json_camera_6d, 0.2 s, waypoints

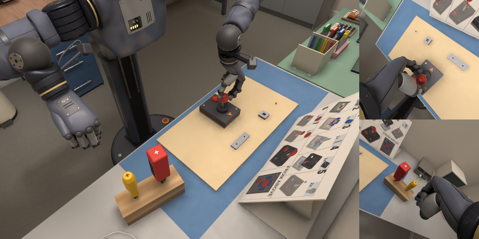R -199 48 591, 4 64 77, 70 53 -48, 0, tips 21 44 80, 17 47 124, 7 43 74, -10 40 67, -22 39 60. L 160 -84 874, -36 77 53, -77 7 -63, 35, tips 15 -22 125, 24 -71 125, 6 -72 126, -10 -40 66, -21 -39 59. Base. Camera 1585, -5 -64 -77
{"right": {"position": [-0.199, 0.048, 0.591], "rotation": [0.714, -0.557, 0.425, 0.699, 0.528, -0.483], "gripper": 0.000, "thumb": [0.021, 0.044, 0.080], "index": [0.017, 0.047, 0.124], "middle": [0.007, 0.043, 0.074], "ring": [-0.010, 0.040, 0.067], "little": [-0.022, 0.039, 0.060]}, "left": {"position": [0.160, -0.084, 0.874], "rotation": [0.523, 0.634, -0.570, -0.774, 0.073, -0.630], "gripper": 0.035, "thumb": [0.015, -0.022, 0.125], "index": [0.024, -0.071, 0.125], "middle": [0.006, -0.072, 0.126], "ring": [-0.010, -0.040, 0.066], "little": [-0.021, -0.039, 0.059]}, "base": [0.000, 0.000, 0.000]}

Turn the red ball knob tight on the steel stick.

{"right": {"position": [-0.199, 0.048, 0.591], "rotation": [0.714, -0.557, 0.424, 0.699, 0.528, -0.483], "gripper": 0.001, "thumb": [0.021, 0.044, 0.080], "index": [0.017, 0.048, 0.125], "middle": [0.007, 0.043, 0.074], "ring": [-0.010, 0.040, 0.067], "little": [-0.022, 0.038, 0.061]}, "left": {"position": [0.160, -0.084, 0.874], "rotation": [0.689, 0.536, -0.488, -0.661, 0.187, -0.727], "gripper": 0.035, "thumb": [0.015, -0.022, 0.125], "index": [0.024, -0.071, 0.125], "middle": [0.006, -0.072, 0.126], "ring": [-0.010, -0.040, 0.065], "little": [-0.021, -0.039, 0.059]}, "base": [0.000, 0.000, 0.000]}
